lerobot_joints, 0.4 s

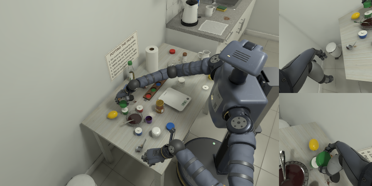R joints 57 24 -53 73 29 -76 49, 693 -183 865, -3 1 -100, 98 -20 -3, 49, tips 16 14 125, 23 78 125, 6 79 125, -10 43 56, -22 42 51. L joints 64 77 -69 131 54 -67 55, 460 279 950, 0 0 -100, -100 9 0, 66, tips 15 -6 125, 24 -88 126, 7 -87 125, -10 -40 66, -21 -40 59. Torso joints 678. Base. Camera 441 720 1957, 9 -67 -73, -100 -6 -7
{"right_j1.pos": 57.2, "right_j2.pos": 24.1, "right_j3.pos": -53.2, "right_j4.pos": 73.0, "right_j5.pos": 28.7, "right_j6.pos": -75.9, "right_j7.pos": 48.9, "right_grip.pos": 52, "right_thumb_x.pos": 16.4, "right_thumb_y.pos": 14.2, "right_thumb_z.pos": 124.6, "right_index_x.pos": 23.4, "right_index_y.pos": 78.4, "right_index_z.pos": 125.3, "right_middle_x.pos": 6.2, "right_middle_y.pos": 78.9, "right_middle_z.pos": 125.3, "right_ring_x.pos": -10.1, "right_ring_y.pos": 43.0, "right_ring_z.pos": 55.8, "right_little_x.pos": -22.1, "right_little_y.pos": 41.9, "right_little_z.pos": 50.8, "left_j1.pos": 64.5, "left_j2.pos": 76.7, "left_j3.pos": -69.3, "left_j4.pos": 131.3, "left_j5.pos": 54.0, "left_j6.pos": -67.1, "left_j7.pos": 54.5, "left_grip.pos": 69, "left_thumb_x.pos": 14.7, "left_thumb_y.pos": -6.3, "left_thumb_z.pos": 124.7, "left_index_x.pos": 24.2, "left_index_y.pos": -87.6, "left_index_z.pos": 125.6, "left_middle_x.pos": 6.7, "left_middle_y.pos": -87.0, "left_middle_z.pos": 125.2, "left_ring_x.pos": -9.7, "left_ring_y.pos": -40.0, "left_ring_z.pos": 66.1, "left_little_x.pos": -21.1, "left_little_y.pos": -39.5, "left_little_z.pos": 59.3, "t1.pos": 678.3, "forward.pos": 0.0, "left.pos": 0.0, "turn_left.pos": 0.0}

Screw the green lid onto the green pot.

{"right_j1.pos": 59.0, "right_j2.pos": 18.6, "right_j3.pos": -52.3, "right_j4.pos": 57.4, "right_j5.pos": 34.7, "right_j6.pos": -74.1, "right_j7.pos": 41.3, "right_grip.pos": 36, "right_thumb_x.pos": 19.3, "right_thumb_y.pos": 50.2, "right_thumb_z.pos": 114.5, "right_index_x.pos": 21.5, "right_index_y.pos": 59.2, "right_index_z.pos": 121.3, "right_middle_x.pos": 5.3, "right_middle_y.pos": 60.0, "right_middle_z.pos": 119.5, "right_ring_x.pos": -10.3, "right_ring_y.pos": 43.2, "right_ring_z.pos": 55.7, "right_little_x.pos": -21.7, "right_little_y.pos": 41.9, "right_little_z.pos": 50.7, "left_j1.pos": 64.5, "left_j2.pos": 76.7, "left_j3.pos": -69.2, "left_j4.pos": 131.4, "left_j5.pos": 54.0, "left_j6.pos": -67.1, "left_j7.pos": 54.6, "left_grip.pos": 69, "left_thumb_x.pos": 14.8, "left_thumb_y.pos": -5.5, "left_thumb_z.pos": 124.6, "left_index_x.pos": 24.2, "left_index_y.pos": -87.8, "left_index_z.pos": 125.6, "left_middle_x.pos": 6.7, "left_middle_y.pos": -87.0, "left_middle_z.pos": 125.2, "left_ring_x.pos": -9.8, "left_ring_y.pos": -40.0, "left_ring_z.pos": 65.7, "left_little_x.pos": -21.6, "left_little_y.pos": -39.6, "left_little_z.pos": 58.6, "t1.pos": 678.3, "forward.pos": -0.2, "left.pos": 0.0, "turn_left.pos": 0.0}
